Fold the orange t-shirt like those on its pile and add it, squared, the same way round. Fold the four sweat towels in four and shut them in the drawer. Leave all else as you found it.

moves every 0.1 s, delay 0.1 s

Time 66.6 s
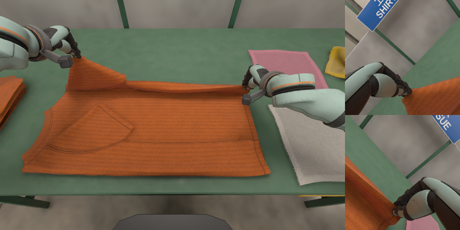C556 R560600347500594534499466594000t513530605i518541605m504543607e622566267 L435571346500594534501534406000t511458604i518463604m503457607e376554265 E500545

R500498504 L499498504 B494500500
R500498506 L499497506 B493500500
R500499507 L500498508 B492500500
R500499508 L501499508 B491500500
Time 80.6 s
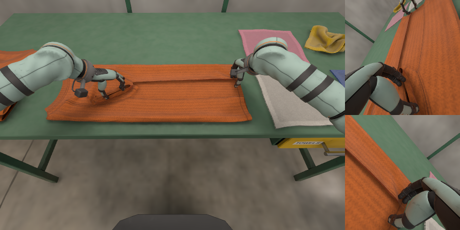C556 R558611363500600500498500600035t513515604i518563606m503563605e606573282 L450609345500600500428500431048t513491605i518430605m503430605e385565274 E500545

R500483494500497500500 L508485490500505500500
R500480493500494500500 L505482495499506499500
R500480492500492500500 L502483498499507500500
R500482490500491500500 L500484501500507500500
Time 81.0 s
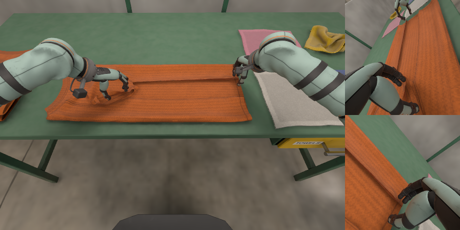C556 R558604360500600500492500600035t513515604i518563606m503563605e609570281 L454603342500600500422500437048t513491605i518430605m503430605e385562275 E500545

R500485489500491500500 L499486503500506500500
R501487490500492500500 L499487504500506500500
R500488490500493500500 L499489505500505500500
R500490491499494500500 L499491505500504500500
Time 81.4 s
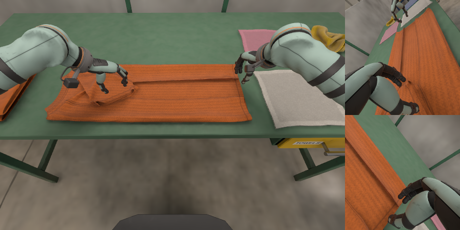C556 R558598356500600500479500598035t513515604i518563606m503563605e613567279 L453598344500600500417500445048t513491605i518430605m503430605e386560277 E500545

R500491492499495500500 L498492505500503500500
R500492494500496501500 L498493504500502500500
R500495496 L499496502
L500498500
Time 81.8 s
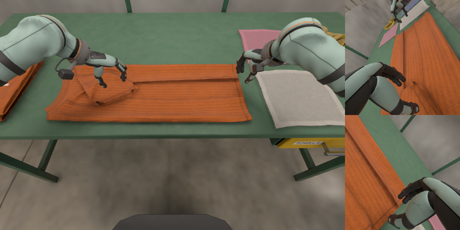C556 R558595353500600500472500596035t513515604i518563606m503563605e614565277 L453595346500600500414500448048t513491605i518430605m503430605e387559279 E500545

hold
hold
B502497500
B509489500
B519479501
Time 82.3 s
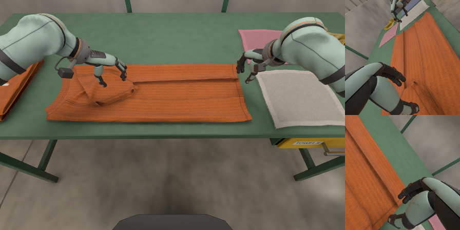C556 R558595354500600500472500596035t513515604i518563606m503563605e616565279 L453595346500600500414500448048t513491605i518430605m503430605e389559280 E500545

B527469501
B533461501
B537457502
B537458502
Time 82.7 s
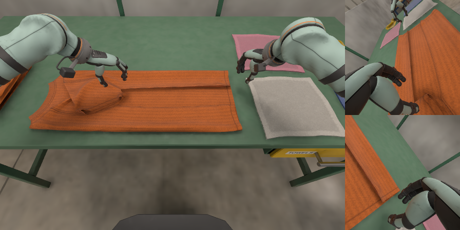C556 R558595354500600500473500596035t513515604i518563606m503563605e617566280 L453595347500600500414500448048t513491605i518430605m503430605e390559281 E500545

B533462501
B527468501
B520477501
B510488500
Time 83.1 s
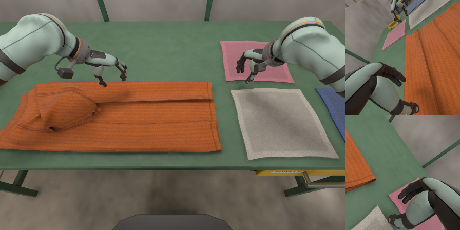C557 R557595353499600500472500596035t513515604i518563606m503563605e614565277 L452595345499600500414499448048t513491605i518430605m503430605e386559278 E500545

hold
L496498496501500499500
hold
hold
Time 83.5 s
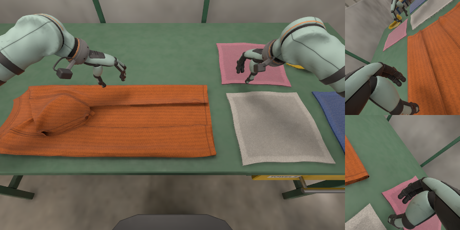C556 R558595353500600500472500596035t513515604i518563606m503563605e615565278 L453595346500600501414501448048t513491605i518430605m503430605e387559279 E500545

hold
L502499501
hold
hold
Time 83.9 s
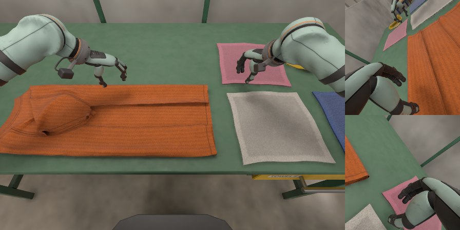C556 R558595353499600500472500596035t513515604i518563606m503563605e614565277 L453595346500600500414500448048t513491605i518430605m503430605e386559278 E500545

hold
R500498498m500501500 L501499499t500498500m500501500
R498499495500497500500t500499500i500501500 L505499500500502500500t500494500i500505500m500505500
R496499490500494500500 L510498501500503500500
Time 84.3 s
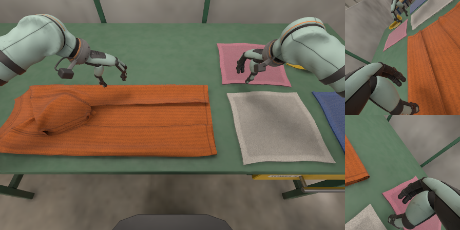C556 R558595353500600500472500596035t513515604i518563606m503563605e615565277 L453595346500600500414500449047t513490605i518430605m503431605e387559279 E500545

R494499486500491500500 L514498501500504500500t500496500i500505500
R493498483500489500500 L517498501500506500500t500494499i500503499
R490498480500487500500 L521499501500507500500t500499500i500501500m500501500
R489499478500485500500 L525499502501507500500
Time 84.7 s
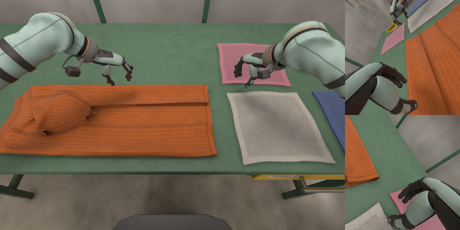C556 R555595347500600500458500591037t513515604i518564606m503564605e617565274 L460595347500600500410500456036t513484604i518436605m503435605e393560284 E500545

R488500476500484500500 L527499503501508500500t500502500
R487500476500484500500 L529499503500508500500
R487500476499483500500 L530500502500508500500
R486500475499483501500 L531500502500509500500
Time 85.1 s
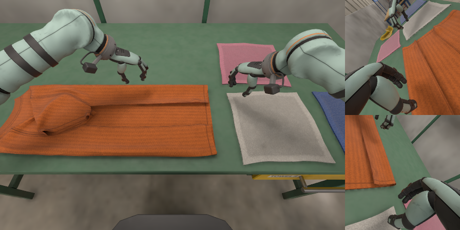C556 R549596336500600500437500578037t513515604i518564606m503564605e619566271 L472595349500600500406500467037t513485604i518436605m503436605e402562291 E500545

R485500475500483501500 L531501502500509500500
R485501476500483500500 L532501502501508500500
R485501477500483500500 L532501502501508500500
R484501477500483500500 L532501502500509500500
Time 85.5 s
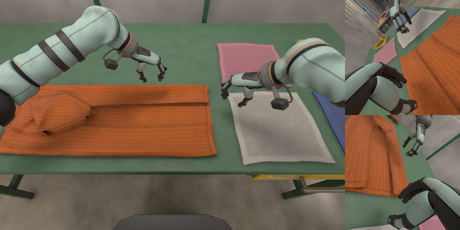C556 R543597326500600501419500558037t513515604i518564606m503564605e619567270 L487597351500600500402500480037t513485604i518436605m503436605e415563297 E500545

R484502477499483500500 L533501502500509499500
R484502477499483500500 L533502501501508499500
R483502477500483500500e493510505 L533503501501508500500
R483503477500483500500e492512505 L534503501500507500500
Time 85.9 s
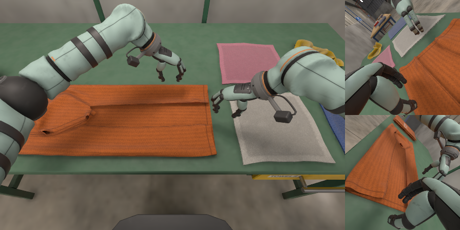C556 R536598316500600500406500535037t513515604i518564606m503564605e618570271 L501598352500600500400500493037t513485604i518436605m503436605e430562301 E500545

R484507479500483500500 L533507501500504500500
R484511480499485500500 L532511500
R485513483499487500500 L528512498
R488513486500489500500 L523512498
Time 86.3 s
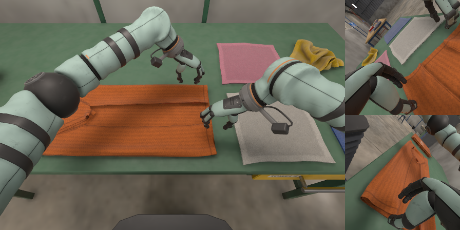C556 R529602307500600500401500511037t513515604i518564606m503564605e614575273 L516603353500600499400500499037t513485604i518436605m503436605e445563302 E500545

R490511489500492500500 L518511498
R492508491500494500500 L514508498
R495504494500496500500 L507503499
L502499499
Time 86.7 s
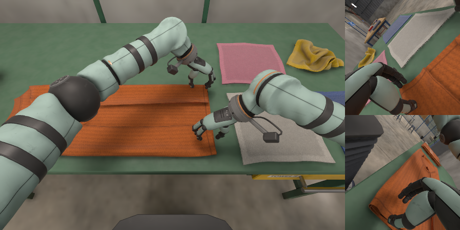C556 R525607303500600500400500499037t513515604i518564606m503564605e612578273 L524608353500600499400500499037t513485604i518436605m503436605e453564301 E500545

hold
hold
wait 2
R499498499 L498498498
R498498499
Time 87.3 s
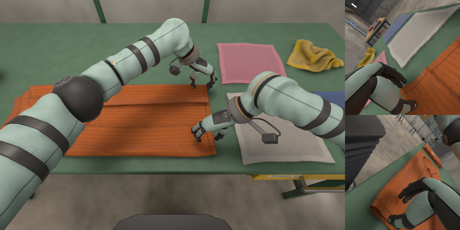C556 R525607303500600500400500499037t513515604i518564606m503564605e612578273 L525608353500600500400500499037t513485604i518436605m503436605e453564301 E500545

hold
hold
hold
R499502499 L498502498
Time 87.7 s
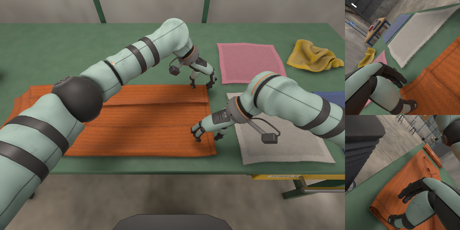C556 R525607303500600500400500499037t513515604i518564606m503564605e611578273 L524608353500600500400500499037t513485604i518436605m503436605e453564301 E500545

R499506499 L498506498
R499509499 L499509499
R500510499 L499510499
R500509499 L499509498
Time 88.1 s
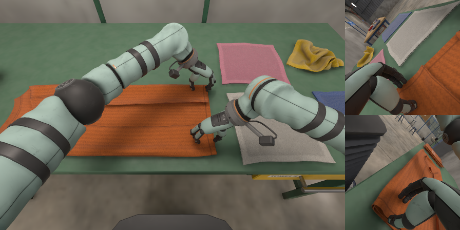C556 R525612303500600500400500499037t513515604i518564606m503564605e611581272 L524612353500600500400500499037t513485604i518436605m503436605e454566300 E500545

R499508499 L499507498
R499504499 L499503498
hold
hold
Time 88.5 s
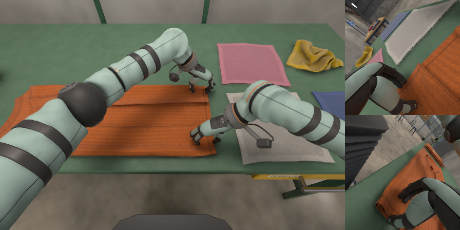C556 R525614303500600500400500499037t513514604i518564605m503564605e611582272 L525614353500600500400500499037t513486604i518436605m503436605e454567300 E500545

R498500500t500503500i500497500m500498501 L497501499t500497500i500503500m500502500
Rt500505500i500495500m500496500 Lt500495500i500505500m500505500
R497500499i500495500m500496500 L496501499
R497500499t500505500i500494500m500495500 L495500499t500496500i500505500m500504500
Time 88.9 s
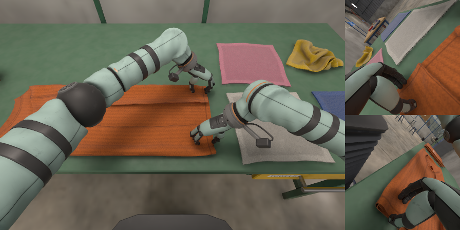C556 R524613303500600500400500499030t513518604i518561606m503561605e610582272 L524613353500600500400500499031t513483604i518439605m503440605e453567300 E500545

R497500500t500504500i500494500m500496500 Lt500496500i500505500m500504500
R497500500t500504500i500494500m500496500 L497501499t500496500i500505500m500504500
R498500499t500504500i500494500m500495500 L496501499i500505500
R498500499t500505500i500494500 L496501499t500496500i500505500m500504501
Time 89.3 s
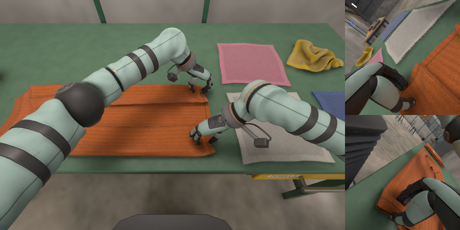C556 R523613303500600500400500499022t513521605i518555606m503556605e610582273 L523613353500600500400500499023t513479604i518443605m503444605e452567300 E500545

R497500500t500505500i500493500m500496501 L496501499t500496500i500506500m500504501
R497500500t500505500i500493499m500495500 L496501499t500496500i500506500m500504500
Rt500505500i500492499m500495500 L496501499t500496500i500506500m500505500
R498501499t500506500i500492499m500495500 L496501499t500496500i500507500m500505500
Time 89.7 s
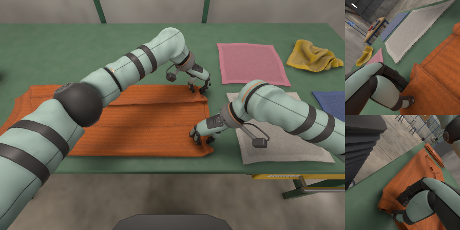C556 R522613303500600500400500499012t512526605i518549606m503550605e609582273 L522613353500600500400500499015t513476604i518448606m503448605e451567300 E500545

R498500499t500506500m500495500 L496501499t500495500i500507499m500505500
R498500500t500507499i500493499m500495500 L496501499t500495500i500508499m500505500
Rt501508499i500493499m500495500 Lt500495500i500508499m500505500
Rt501504499m500494500 Lt500494500m500505500
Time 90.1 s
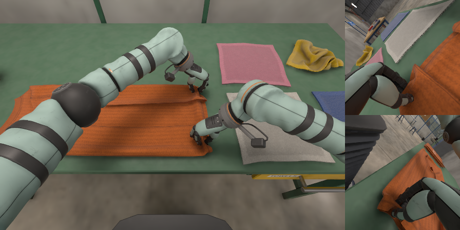C556 R522613303500600500400500499006t512527606i518545606m503546606e609582274 L521613353500600500400500499006t513473605i518454606m503454605e451567300 E500545

Ri500498499m500494499 Lt500493499i500507498m500505500
Rt501507498i499497499m501498499 Lt500495499m500506500
Rt502519494i498490496m501495497 Lt500497499i500503499m500506500
Rt503529488i498483492m501492495 Lt500490497i499505498m500503498
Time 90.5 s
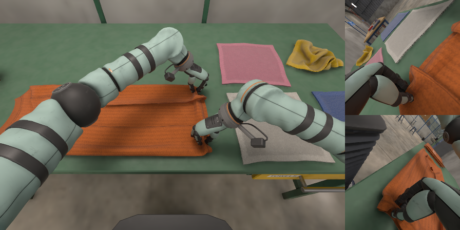C556 R522613303500600500400500499005t512527606i518544606m503544606e609582274 L521613353500600500400500499003t513473606i518457606m503458606e451567300 E500545

Rt504535483i498478489m501489494 Lt502478492i498512495m501505496
Lt503468486i497519491m501508494
Lt504466484i498521489m501509494
R499498499 L498499499
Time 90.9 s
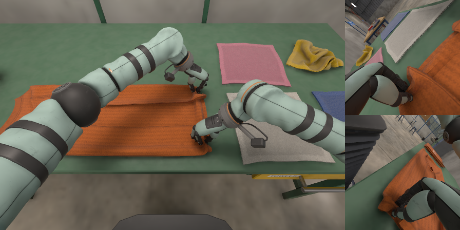C556 R522613303500600500400500499003t512527605i517542606m507544606e609582274 L521613353500600500400500499000t512471605i518458605m503458605e451567300 E500545

R497492499500500499500 L497493499500500499500
R495485499500500497500 L495485499500500497500m501510494
R492478499500500496500 L492478498500500495500i498520489
R489474499500500495500e489484520 L489474498500500495500
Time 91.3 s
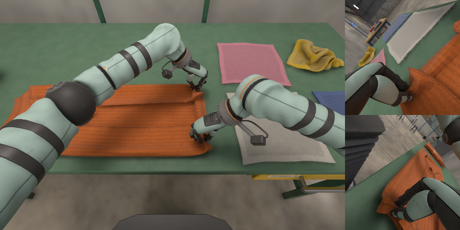C556 R520608302503600500400503499003t512527605i517542605m508544606e607578278 L519608353504600500400504499000t513471605i517459605m507458605e446567300 E500545

R488474498500500494500 L487474498500500494500
R487476498500500494500 L487476498500500494500
R488480499500500495500 L488480499500500495500e485495501
R491485500500500496500 L491485499500500496500
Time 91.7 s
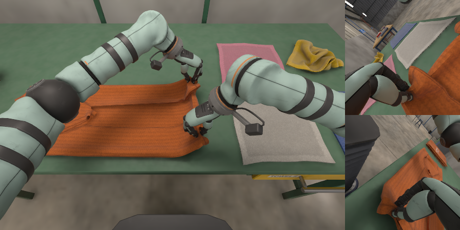C556 R515598302512599500401512499003t512527605i517542605m508544606e601569288 L515598353512599500401512498000t513471605i518459605m507458605e438565301 E500545

R495492499 L495492499
hold
L500498498
hold
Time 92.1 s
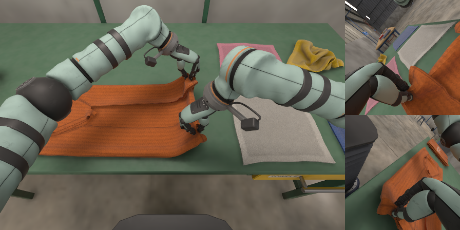C556 R514596302514599500401514499003t512527605i517542605m508544606e599567289 L513596353514599500401514498000t513471605i518459605m507458605e436565301 E500545

hold
hold
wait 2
R496492499500500498500 L496492499500500498500
R491485499500500497500 L491485499500500496500
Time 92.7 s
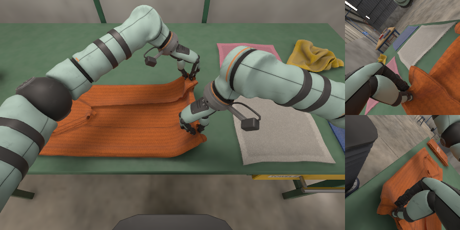C556 R513595302515599500401515499003t512527605i517542605m508544606e598566290 L513595353515599500401515498000t513471605i518459605m507458605e435564301 E500545

R486478499500500495500 L485479498500500495500
R482474499500500493500 L482474498500501493500
R480472499500500493500 L480472499500500493500
R480472499500500493500 L480473499500500493500
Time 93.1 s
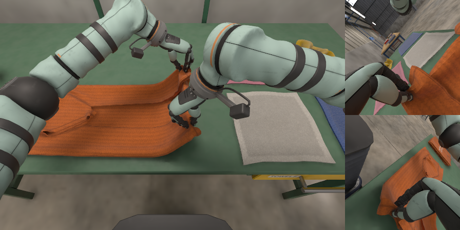C556 R507585302524597500403524499003t511527605i517541605m508544606e589554298 L506585352524597500403524498000t513471605i518459605m507458605e427563300 E500545

R479473498500500493500 L479473498500500492500
R478474498500500492500 L478474498500500492500
R478475499501500492500 L478475499500500492500
R478477499501499493500e466476506 L478476499500500492500
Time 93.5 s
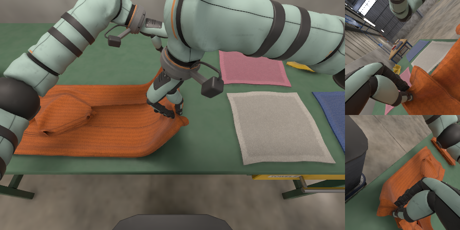C556 R498573302536593500407536499003t511527605i517541605m508544606e575538303 L497573352535593501407535498000t513471605i518459605m507458605e419562298 E500545

R481481499500499494500e472481503 L481481498500500494500
R486486499500500496500e479486501 L486487499500501495500
R494491499e490493500 L494492499
R500497499e497499500
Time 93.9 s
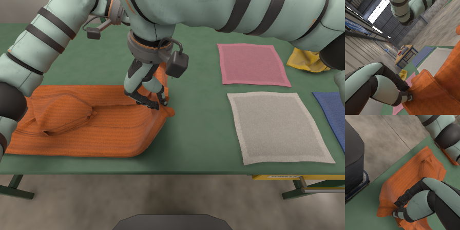C556 R492567302542591501409542499002t511528605i517541605m508544606e566532304 L491568352543590500410543499000t513471605i518459605m507458605e415562297 E500545

R502499499500500500500e498504501
Re499503501
hold
hold
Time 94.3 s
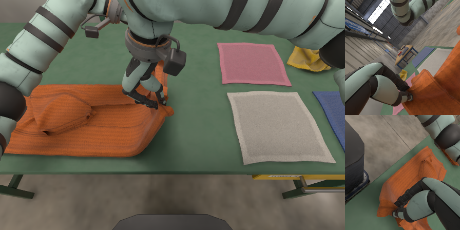C556 R491567302542591500409542499002t511528605i517541605m508544606e565531304 L491567352542591500409542499000t513471605i518459605m507458605e415562297 E500545

hold
hold
R502499499
R502499499 L502499499
hold
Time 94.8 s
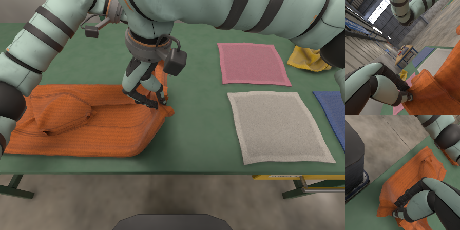C556 R492567302542591500409542499002t511528605i517541605m508544606e566531304 L491567352542591500409542499000t513471605i518459605m507458605e415562297 E500545

L502498498
L501498498
hold
hold
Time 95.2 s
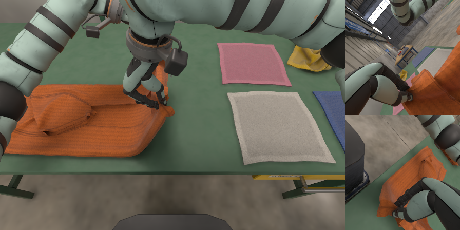C556 R492567302542591500409542499002t511528605i517541605m508544606e566531304 L491567352542591500409542499000t513471605i518459605m507458605e415562297 E500545

B500505500
B500515500
B500525500
B500535500
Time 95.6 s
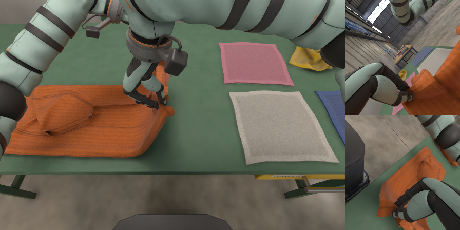C556 R491567302541591500409541499002t511528605i517541605m508544606e564531304 L491567352542591500409542499000t513471605i518459605m507458605e413562297 E500545

B500543500
B500551500
R500498499 B500557500
B499561500
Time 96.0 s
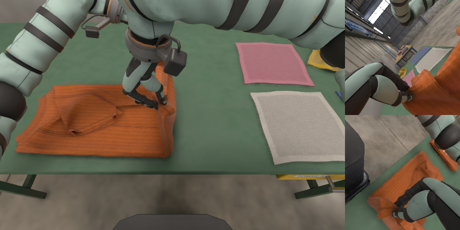C556 R492567302542591500409542499002t511528605i517541605m508544606e565531304 L491567352542591500409542499000t513471605i518459605m507458605e415562297 E500545

B499564501
B500566501
B500566500
B500564500
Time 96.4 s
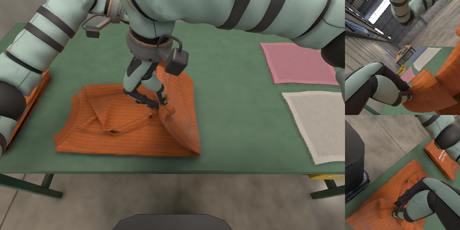C556 R492567302542591500409542499002t510528605i517541605m508544606e566531304 L491567352542591500409542499000t513471605i518459605m507458605e415562297 E500545

B500560501
B500555501
B499548500
B499540500
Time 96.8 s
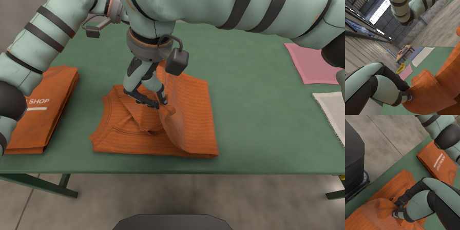C556 R492567302542591500409542499002t510528605i517541605m508544606e567531303 L492567352543590500410543499000t513471605i518459605m507458605e416562297 E500545

B500531500
B500522500
B500511500
hold
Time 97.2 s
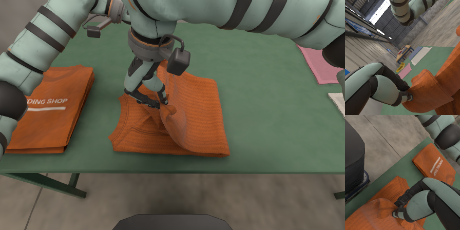C556 R493567302542591500409542499002t510528605i517541605m508544606e568531304 L492567352543590500410543499000t513471605i518459605m507458605e417562297 E500545

hold
hold
hold
hold
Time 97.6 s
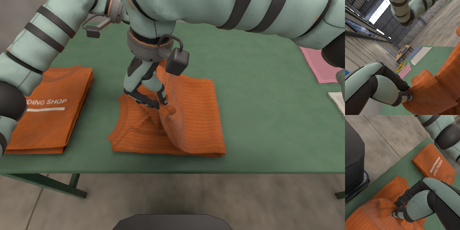C556 R492567302542591500409542499002t510528605i517541605m508544606e565531304 L491567352542591500409542499000t513471605i518459605m507458605e414562297 E500545

hold
hold
hold
hold
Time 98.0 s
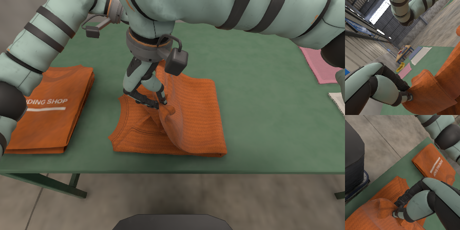C556 R492567302542591500409542499002t510528605i517541605m508544606e566531304 L491567352542591500409542499000t513471605i518459605m507458605e415562297 E500545

hold
hold
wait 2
R497503499500500499500 L497502499500500499500
R494507499500500498500 L494507499
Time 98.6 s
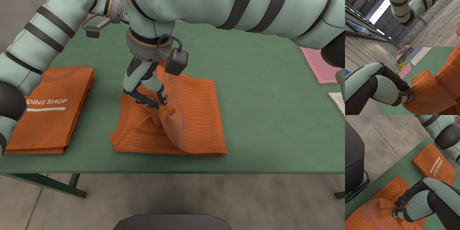C556 R491568302543591500409543499002t510528605i517541605m508544606e565531304 L491568352543590500410543499000t513471605i518459605m507458605e415563296 E500545

R491511499500500497500 L491511499500500498500
R489514499500500496500 L489514499500500497500
R487517499501500495500 L487516498500500496500
R486519500501500494500 L486518498500500496500
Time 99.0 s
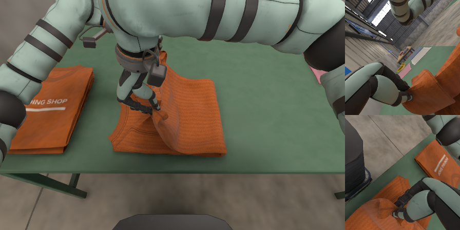C556 R487575302548588500412548499002t510528605i517541605m508544606e558533304 L486575352547588500412547499000t513471605i518459605m507458605e412568293 E500545

R486520500500500494500 L486520499500500496500
R487520499500500495500 L487520499501500497500
R488521499501500495500 L488521499501500497500
R488521499501500495500 L489521499500500496500
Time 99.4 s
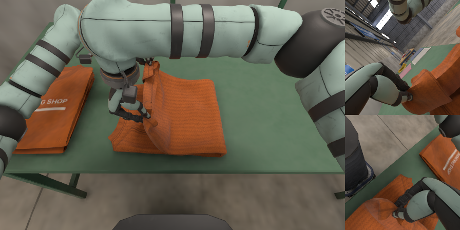C556 R481584302556583501417556499002t510528605i517540605m508544606e548537304 L480584352552586501415552499000t513471605i518459605m507458605e410575289 E500545

R488521499500500496500 L489521498500500496500
R489521499500500496500 L489521498500500497500
R490522498500500496500 L489521499500500497500
R491522498501500496500e482518495 L490521499500500496500
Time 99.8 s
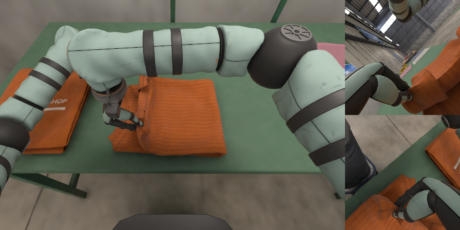C556 R475594302562578500422562499002t510528605i517540605m508544606e539542302 L475594352557582501418557499000t513471605i518459605m507458605e409582286 E500545

R491520499501499497500 L492520499500500497500
R493517499500499497500t507534484 L493517499500500498500
R495514498500500497500 L495514498500500498500
R496509498 L497510498500500498500
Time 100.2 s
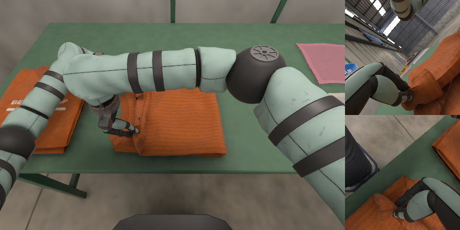C556 R472603302567575500425567499002t510528605i517540605m508544606e533548300 L471603352561579501421561499000t513471605i518459605m507458605e410586284 E500545

R499504499 L499504499
hold
hold
hold
